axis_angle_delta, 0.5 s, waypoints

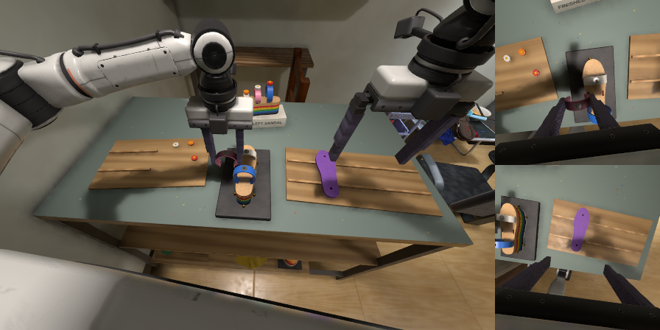R 430 -189 196, 0 0 -100, 12 -99 0, 128. L 440 121 111, -1 1 -100, 14 -99 -1, 57. Base. Head 10 52. Camera 144 13 473, 61 11 -78, 17 -98 0

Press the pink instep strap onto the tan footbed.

right position: 0.0 0.0 0.0; rotation: 1.00 0.05 0.02 0.1
left position: 0.6 -5.0 -0.3; rotation: -0.24 -0.29 -0.93 1.6; gripper: 4.7
base: 0.0 0.0 0.0
head: -0.1 0.0
